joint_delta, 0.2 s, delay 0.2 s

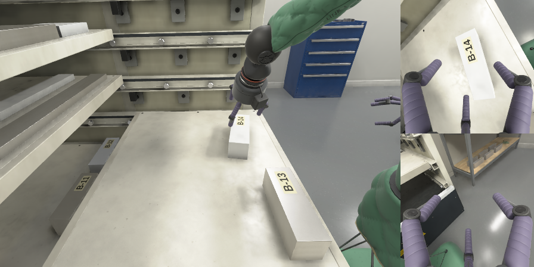R joints 8 7 42 121 125 46 -28, 461 -31 33, 60 69 -40, 80 -50 33, 102. L joints 66 -31 40 103 29 39 86, 278 543 119, 49 6 -87, -6 -99 -10, 102. Torso joints 40. Camera -311 659 402, 86 1 -52, 0 -100 -2

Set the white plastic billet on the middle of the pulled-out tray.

L538571477437474614447500
